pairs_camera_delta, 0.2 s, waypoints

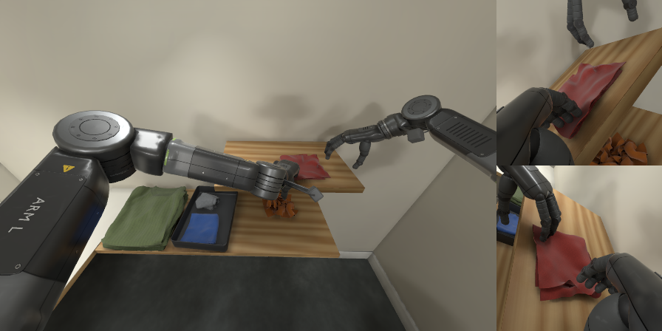R 321 -18 567, -13 76 64, -88 -39 28, 76, tips 15 1 125, 21 92 125, 4 92 125, -13 93 121, -27 94 107. L 139 65 558, 19 57 80, -46 77 -44, 76, tips 15 -1 124, 21 -92 125, 4 -92 125, -12 -92 122, -27 -94 107. Base. Head 0 35. Camera 707, 0 -81 -58

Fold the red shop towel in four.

R: position x=-6 y=+10 z=-11 rotation rx=+2.0 ry=+5.3 rz=+8.1 grip=+1 thumb thumb_x=+0 thumb_y=+0 thumb_z=+0 index index_x=+0 index_y=+0 index_z=+0 middle middle_x=+0 middle_y=+0 middle_z=+0 ring ring_x=+0 ring_y=+0 ring_z=+0 little little_x=+0 little_y=+0 little_z=+0 | L: position x=+0 y=+1 z=+1 rotation rx=-0.2 ry=-0.1 rz=+0.1 grip=-2 thumb thumb_x=+0 thumb_y=+0 thumb_z=+0 index index_x=+0 index_y=+2 index_z=+1 middle middle_x=+0 middle_y=+1 middle_z=+0 little little_x=+0 little_y=+0 little_z=+1 | base forward=+0 left=+0 turn_left=+0.0
